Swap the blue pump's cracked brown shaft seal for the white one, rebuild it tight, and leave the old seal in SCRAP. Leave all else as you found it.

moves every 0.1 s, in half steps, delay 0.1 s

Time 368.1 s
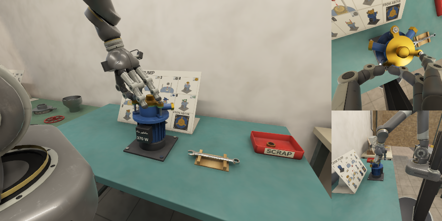C521 R473543392525597502572483432006t500484658i530595676m500513660r470594676e454419310

Rt500502499m500495497
Rt500499500m500500501
Rt500498500m500502500
Rt500496500m500503500
Rm500503499
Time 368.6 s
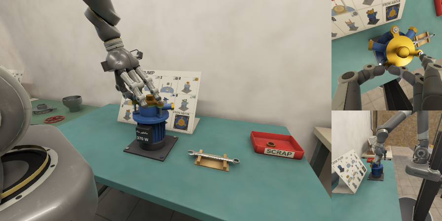C521 R473543393526597501571482432008t500483657i530595676m500514660r470594676e455419311

Ri500511494m500503500r500511495
Ri500517490r500517491
Ri500520487r500521488
Ri500516489r500519487
Ri500513491r500513490
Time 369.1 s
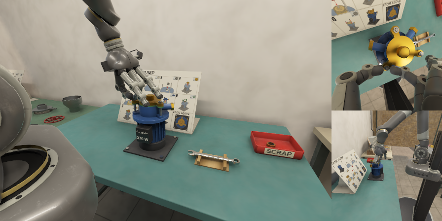C521 R473543393526597501571482432014t500480657i530610668m500517660r470610668e455419311

Ri500509493r500508493
Rr500505496
hold
R504484498500498503500
R512460494503498507500i500501499
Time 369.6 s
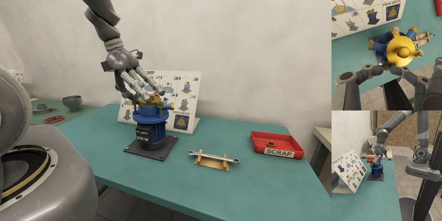C521 R473543393526597501571482432014t500480657i530624658m500517660r470625657e455419311

R530454485507498515500
R552466478509496526500
R566480475511494532500
R568486477512494535500
R566494475513494534500
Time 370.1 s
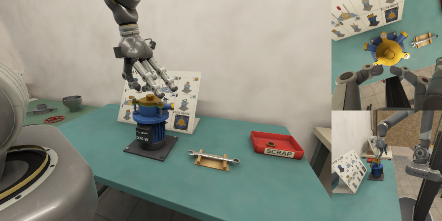C521 R483534389508599509576500434014t500480657i530625657m500517660r470625657e448417301

R570502473514494532500
R557514479510496524500
R531526487505498513500
R511524495
R502512497500500500500
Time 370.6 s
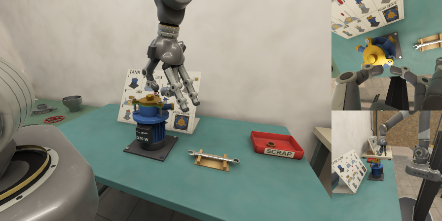C521 R497536383482597519575525439014t500480657i530625657m500517660r470625657e458418303

R501502498500500500500
hold
hold
hold
hold
R500512500501492498500
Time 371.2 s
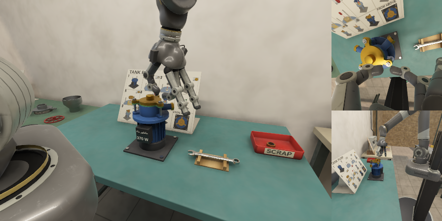C521 R498537383482597519575526439014t500480657i530625657m500517660r470625657e459418304

R501524498502484497500
R503526500502488497500
R500522500
R498514499e513502499
hold
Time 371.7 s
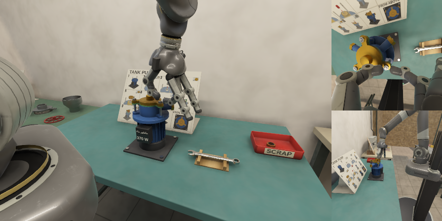C521 R498543383482597519580525446014t500480657i530625657m500517660r470625657e463419305

hold
hold
hold
hold
Rt500505500m500496500
hold
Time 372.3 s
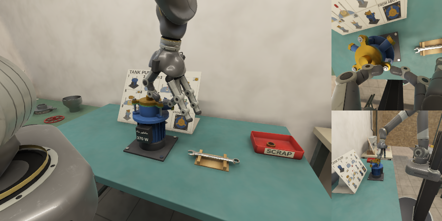C521 R498543383482597519580525445014t500480657i530625657m500517660r470625657e463419305

Rm500496500
R500500500499504502500t500499500m500499500
R500500500497524505500t500501499i500498502m500496498r500498502
R500500500491544509500t500503497i500493506m500493496r500495505
R498500499489556512500t500505497i500493506m500491495r500492506
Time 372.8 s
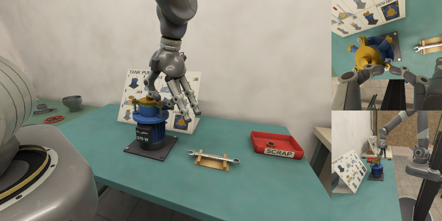C521 R498543383482597519575526439011t500482658i530625657m500516660r470625657e463419305

R497500500489560512500i500492506r500492507
R500500500493538507500t500506497i500492506m500492497r500492506
R500500500499512502500i500492506r500492506
R500500500500502500500i500492505r500492505
Ri500492505r500492505
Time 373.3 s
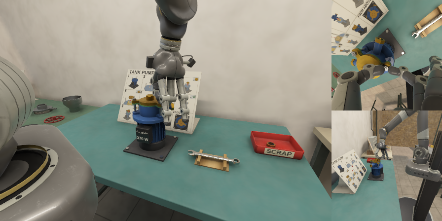C521 R498543383482597519543525413007t500483658i530612667m500513659r470612668e462419305

Rt500507497i500492505r500492505
Rt500505498i500495503m500494497r500495503
Rt500502499i500501499m500498499r500501499
Rt500499500i500505497m500501500r500505497
Rt500497500i500505497m500502500
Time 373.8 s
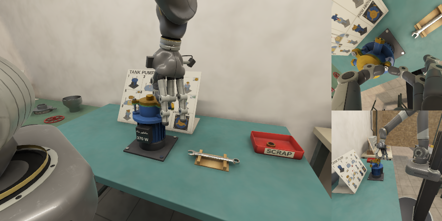C521 R498543383482597519543525413006t500483658i530604672m500513659r470604672e462419305

Rt500496500m500503500
Rt500497500i500506496m500504501r500506496
Ri500511492r500510492
Ri500512491r500512491
Rm500502501
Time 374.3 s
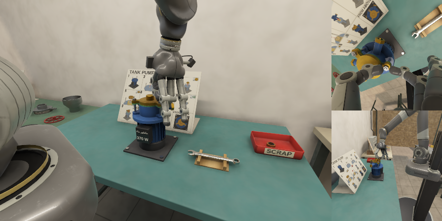C521 R498543383482597519543525413013t500480658i530613666m500516659r470613666e462419305

Ri500505496r500505496
Ri500504497r500503497
Ri500503497r500503497
Ri500502498
R500498500
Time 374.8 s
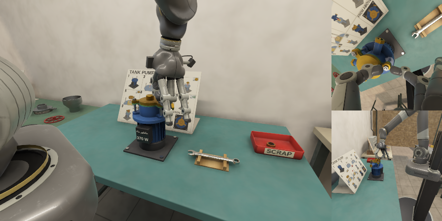C521 R498543383482597519543525413015t500479658i530623658m500518660r470624658e462419305

R501484498498500499500
R503468500497500498500
R503458500488500489500
R506454499479500481500
R507450500476500478500r500501500
